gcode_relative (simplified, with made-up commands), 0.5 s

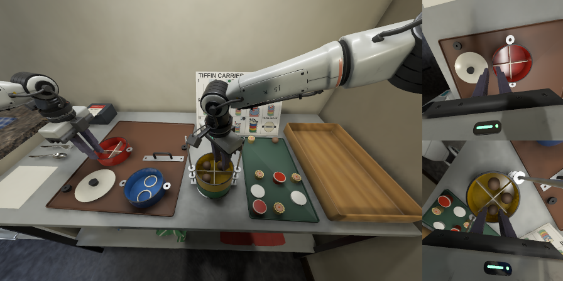R 448 -38 95, 7 -10 -99, 79 61 0, 32. L 495 435 92, 0 0 -100, 100 -7 0, 22. Base. Head 0 45. Camera 151 0 504, 71 0 -71, 0 -100 0

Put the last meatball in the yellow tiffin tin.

T1 G91 G1 X0.1 Y-0.1 Z38.8
